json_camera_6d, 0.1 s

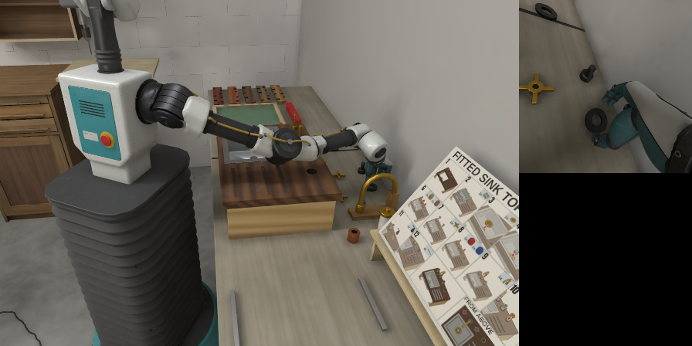R 420 28 1369, -1 84 54, 61 -42 67, 62, tips 14 8 124, 24 85 125, 7 85 125, -10 41 66, -21 39 60. Base. Camera 786, 1 -84 -54
{"arm": {"position": [0.420, 0.028, 1.369], "rotation": [-0.796, -0.331, 0.507, 0.605, -0.425, 0.673], "gripper": 0.062, "thumb": [0.014, 0.008, 0.124], "index": [0.024, 0.085, 0.125], "middle": [0.007, 0.085, 0.125], "ring": [-0.010, 0.041, 0.066], "little": [-0.021, 0.039, 0.060]}, "base": [0.000, 0.000, 0.000]}

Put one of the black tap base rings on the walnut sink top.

{"arm": {"position": [0.421, 0.043, 1.378], "rotation": [-0.796, -0.329, 0.508, 0.605, -0.424, 0.673], "gripper": 0.062, "thumb": [0.015, 0.008, 0.124], "index": [0.024, 0.085, 0.125], "middle": [0.007, 0.085, 0.125], "ring": [-0.010, 0.041, 0.066], "little": [-0.022, 0.039, 0.059]}, "base": [0.000, 0.000, 0.000]}
